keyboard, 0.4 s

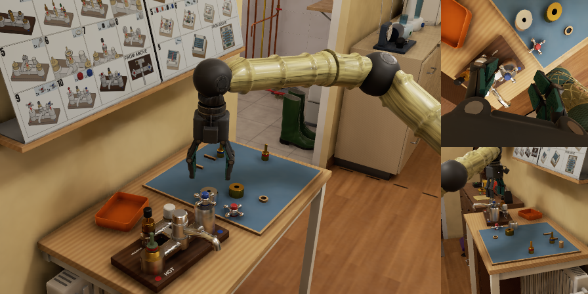R -6 597 1028, 0 100 0, 100 0 -3, 72. Base. Camera 781, 1 46 89, 100 -3 0

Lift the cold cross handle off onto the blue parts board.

> a10 f18 s21 q7
